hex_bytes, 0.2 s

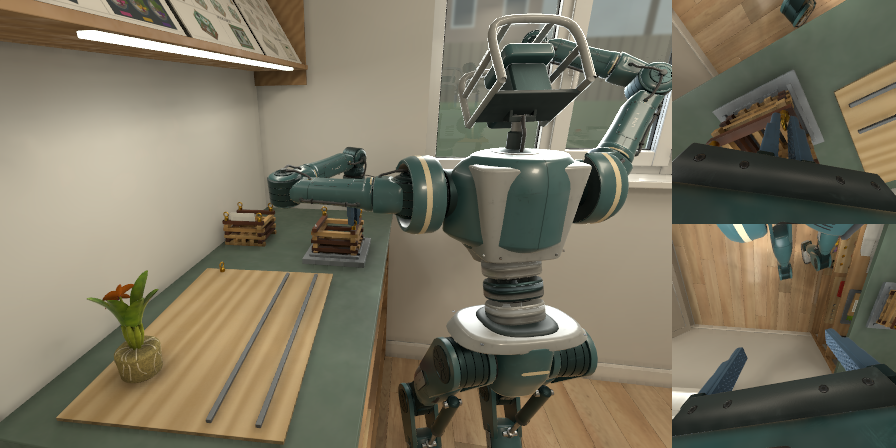R 548 93 1130, 0 100 0, -99 0 -12, 110. L 51 401 1148, -1 100 0, -77 0 -64, 12. Base. Camera 550, -1 34 94, 100 2 0

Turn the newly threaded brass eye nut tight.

800800800800800800000800800800800800800BEF800800800
